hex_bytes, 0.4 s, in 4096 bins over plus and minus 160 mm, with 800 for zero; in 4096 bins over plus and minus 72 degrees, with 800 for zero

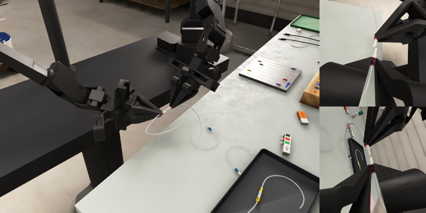R -6 415 487, 97 11 -20, 9 -99 -10, 6. L 39 409 522, -49 77 -41, -66 -2 75, 6. Camera 572, 0 63 78, 100 0 0

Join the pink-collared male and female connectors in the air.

81D80F8017F78127E3FFF800800800800800800FFF
